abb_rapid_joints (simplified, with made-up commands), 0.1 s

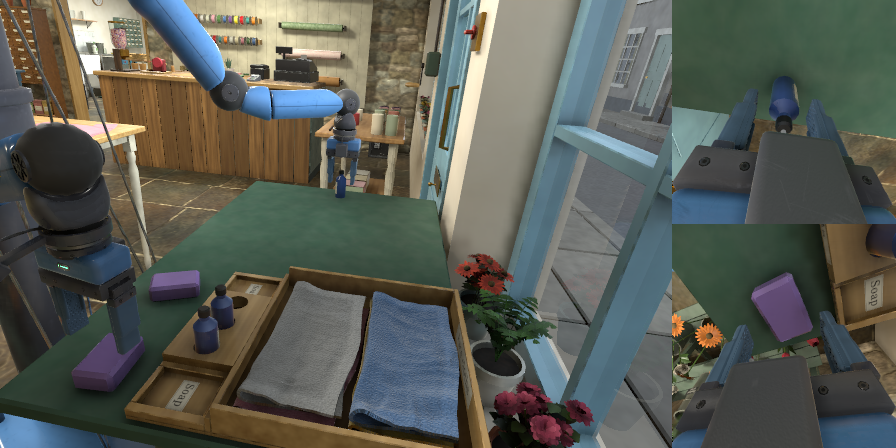R joints 22 -7 114 0 -107 -102, 362 -328 848, 0 1 -100, 98 -18 -1, 77. L joints 27 29 63 0 -93 -117, 552 454 837, 0 0 -100, -100 1 0, 57. Torso joints 717. Base. Camera 706 -673 1189, -13 91 -40, 98 17 6
T_ROB_R: MoveAbsJ [21.8,-7.4,113.8,0.3,-106.8,-101.5], v10, fine, tool0;
T_ROB_R: g_MoveTo 77.0;
T_ROB_L: MoveAbsJ [26.8,29.4,63.2,0.0,-92.7,-117.4], v10, fine, tool0;
T_ROB_L: g_MoveTo 56.6;
Set_torso [717.2];
Set_base [0.0,0.0,0.0];

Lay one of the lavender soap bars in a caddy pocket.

T_ROB_R: MoveAbsJ [21.5,-7.7,113.3,0.2,-105.7,-109.5], v30, fine, tool0;
T_ROB_L: MoveAbsJ [26.8,29.4,62.4,0.0,-91.9,-117.4], v40, fine, tool0;
Set_base [0.0,-0.1,0.0];
